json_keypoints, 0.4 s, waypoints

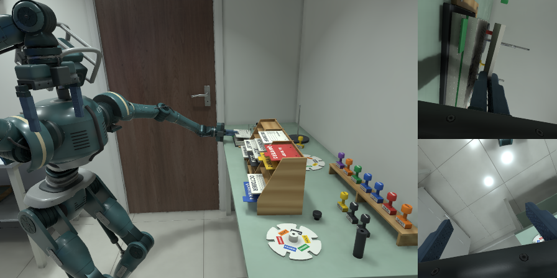R 356 -323 447, 0 0 -100, 0 100 0, 110. L 486 785 62, 94 33 -11, 10 3 99, 4. Base. Camera 878 -765 594, -33 88 -33, 94 33 -4
{"right": {"points": [356.5, -322.5, 567.3, 356.5, -387.5, 447.3, 356.5, -257.5, 447.3]}, "left": {"points": [372.8, 745.8, 74.6, 486.8, 785.3, 73.7, 484.4, 784.5, 49.9]}, "base": [0.0, 0.0, 0.000]}

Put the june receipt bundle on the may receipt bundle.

{"right": {"points": [356.3, -322.7, 567.3, 356.3, -387.7, 447.3, 356.3, -257.7, 447.3]}, "left": {"points": [373.3, 745.0, 68.8, 487.6, 785.1, 73.1, 484.2, 784.0, 39.2]}, "base": [-0.2, 0.1, 0.000]}
